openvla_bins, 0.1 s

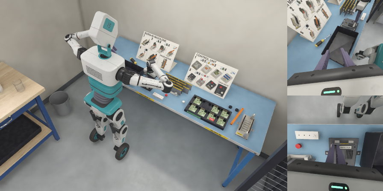R 55 -110 2052, -4 67 74, -75 -51 42, 8. L -271 -423 2059, 54 56 62, 0 74 -67, 48. Base. Camera 1505, 4 -67 -74

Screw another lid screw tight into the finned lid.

128 128 128 126 157 160 0 128 128 128 128 128 128 95 128 128 128
